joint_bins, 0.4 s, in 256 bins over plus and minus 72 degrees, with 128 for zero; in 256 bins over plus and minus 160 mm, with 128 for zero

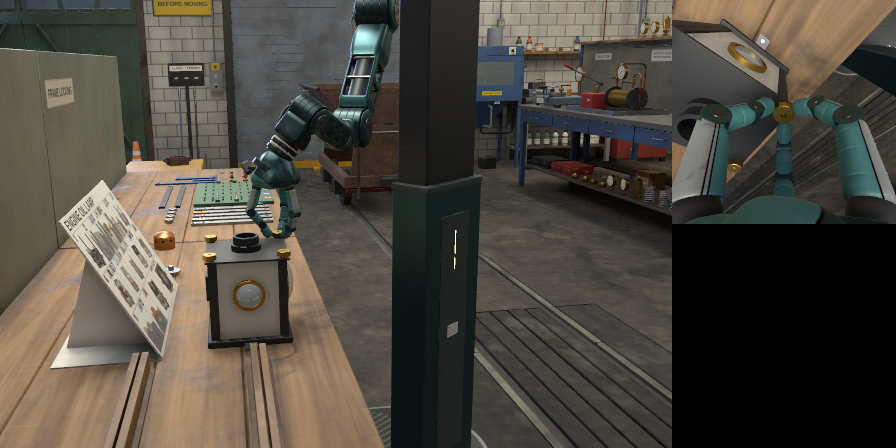R joints -113 31 77 -31 -84 -130, -70 485 187, 0 -1 -100, -50 -87 1, 24, tips 0 -21 151, 17 10 151, -17 10 152. Torso joints 827. Base. Camera -1084 1362 517, 68 -70 -23, -72 -69 -1

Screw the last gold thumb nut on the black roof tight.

135 121 140 165 144 68 41 128 128 128 128 128 128 128 128 128 128 128 128 128
